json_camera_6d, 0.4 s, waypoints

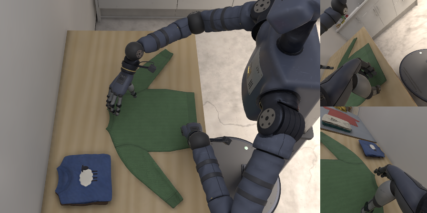R -141 -10 1486, 5 69 72, -60 60 -53, 96, tips 15 -12 123, 21 106 124, 4 106 125, -13 107 122, -28 104 102. L 135 137 1451, -5 54 84, 3 84 -54, 30, tips 15 -24 124, 21 -69 125, 4 -69 125, -12 -70 122, -28 -72 109. Base. Camera 1327, 4 -54 -84
{"right": {"position": [-0.141, -0.010, 1.486], "rotation": [0.798, 0.407, -0.446, -0.601, 0.595, -0.533], "gripper": 0.096, "thumb": [0.015, -0.012, 0.123], "index": [0.021, 0.106, 0.124], "middle": [0.004, 0.106, 0.125], "ring": [-0.013, 0.107, 0.122], "little": [-0.028, 0.104, 0.102]}, "left": {"position": [0.135, 0.137, 1.451], "rotation": [0.999, -0.001, 0.054, 0.030, 0.842, -0.539], "gripper": 0.030, "thumb": [0.015, -0.024, 0.124], "index": [0.021, -0.069, 0.125], "middle": [0.004, -0.069, 0.125], "ring": [-0.012, -0.070, 0.122], "little": [-0.028, -0.072, 0.109]}, "base": [0.000, 0.000, 0.000]}

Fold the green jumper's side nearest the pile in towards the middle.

{"right": {"position": [-0.119, 0.088, 1.384], "rotation": [0.972, 0.217, -0.096, -0.234, 0.812, -0.535], "gripper": 0.096, "thumb": [0.015, -0.012, 0.123], "index": [0.021, 0.106, 0.124], "middle": [0.004, 0.106, 0.125], "ring": [-0.013, 0.107, 0.122], "little": [-0.028, 0.104, 0.102]}, "left": {"position": [0.135, 0.137, 1.451], "rotation": [0.999, -0.001, 0.054, 0.030, 0.842, -0.538], "gripper": 0.029, "thumb": [0.015, -0.024, 0.124], "index": [0.021, -0.070, 0.125], "middle": [0.004, -0.069, 0.125], "ring": [-0.012, -0.070, 0.122], "little": [-0.028, -0.072, 0.109]}, "base": [0.000, 0.000, -0.001]}
